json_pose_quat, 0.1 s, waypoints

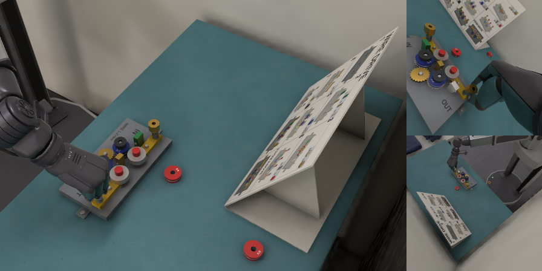R 722 -153 71, -1 0 -100, 85 53 -1, 1, tips 15 32 122, 16 64 123, 7 32 75, -8 29 68, -16 31 59. Base. Camera 1230 -417 890, -41 48 -77, 75 66 1
{"arm": {"position": [0.722, -0.153, 0.071], "rotation": [0.007, -0.483, -0.875, 0.002], "gripper": 0.001, "thumb": [0.015, 0.032, 0.122], "index": [0.016, 0.064, 0.123], "middle": [0.007, 0.032, 0.075], "ring": [-0.008, 0.029, 0.068], "little": [-0.016, 0.031, 0.059]}, "base": [0.000, 0.000, 0.000]}

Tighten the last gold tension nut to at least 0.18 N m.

{"arm": {"position": [0.723, -0.153, 0.071], "rotation": [0.002, -0.732, -0.681, 0.004], "gripper": 0.000, "thumb": [0.021, 0.065, 0.104], "index": [0.021, 0.031, 0.109], "middle": [0.007, 0.032, 0.071], "ring": [-0.008, 0.028, 0.064], "little": [-0.016, 0.030, 0.057]}, "base": [-0.001, 0.000, 0.000]}
